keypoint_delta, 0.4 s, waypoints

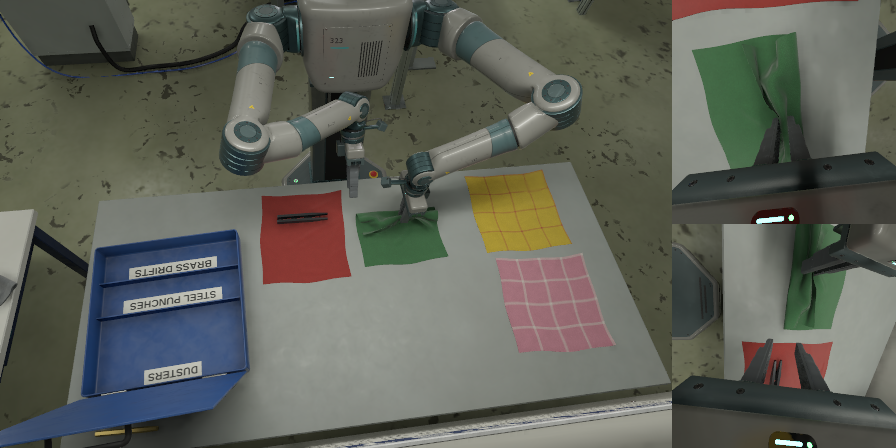R 88 1064 661, 5 91 -42, 10 -42 -90, 41. L 254 1133 606, 0 100 0, -16 0 99, 14. Base. Camera 2045, 3 89 45, 100 -4 0

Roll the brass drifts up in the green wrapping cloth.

R500500500 L500501505500501495499501504 B500500500
